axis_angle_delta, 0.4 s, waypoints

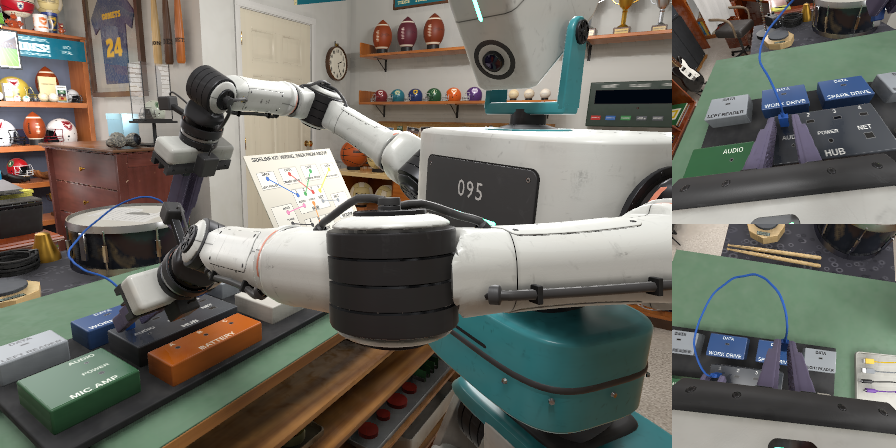R 476 -423 189, 25 -39 -89, -85 -53 0, 12. L 556 -270 71, 43 -69 -59, -85 -53 0, 27. Base. Camera 498 447 380, -35 -91 -23, -93 36 1

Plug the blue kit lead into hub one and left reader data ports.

right position: 0.0 0.0 0.0; gripper: 0.0
left position: -0.6 1.0 1.2; rotation: 0.99 0.13 -0.07 0.2; gripper: 3.0
base: 0.0 0.0 0.0
